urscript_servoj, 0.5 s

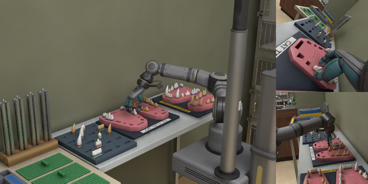R joints 54 86 95 82 -58 71 -52, 541 31 859, 0 1 -100, 23 97 1, 30, tips 13 18 105, 18 60 106, 4 61 105. Torso joints 472. Base. Camera -744 1271 1605, 67 -66 -34, -70 -71 0
servoj([0.9496, 1.5063, 1.6599, 1.4287, -1.0107, 1.2406, -0.9107])
rq_move(159)
set_thumb([0.013, 0.018, 0.105])
set_index([0.018, 0.060, 0.106])
set_middle([0.004, 0.061, 0.105])
set_torso([0.472])
set_base([0.000, 0.000, 0.0000])

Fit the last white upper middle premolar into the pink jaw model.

servoj([0.9936, 1.3295, 1.6422, 1.7565, -1.1441, 0.9597, -0.2904])
rq_move(129)
set_thumb([0.013, 0.013, 0.104])
set_index([0.017, 0.065, 0.106])
set_middle([0.004, 0.065, 0.105])
set_torso([0.475])
